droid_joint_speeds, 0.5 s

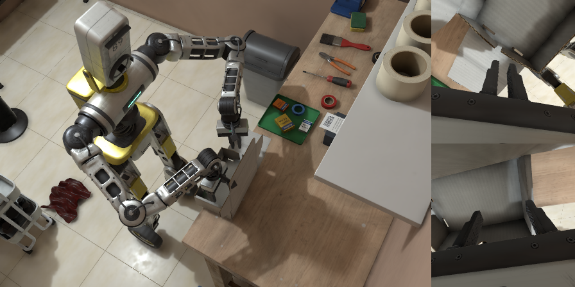R joints 70 22 -75 95 68 -98 64, 454 -57 97, 8 -1 -100, 9 -100 2, 72. L joints 62 45 -71 117 65 -87 3, 414 141 82, 17 -11 -98, -89 -45 -10, 15. Torso joints 485. Base. Camera 901 -566 1560, -33 39 -86, 85 52 -9

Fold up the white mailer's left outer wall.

[-0.22, -0.12, -0.12, -0.27, -0.13, 0.20, -0.10, 0.35, -0.86, 0.56, 0.11, 0.67, -1.31, 0.77, 1.53, 0.92, 0.000, 0.000, 0.000, 0.000]
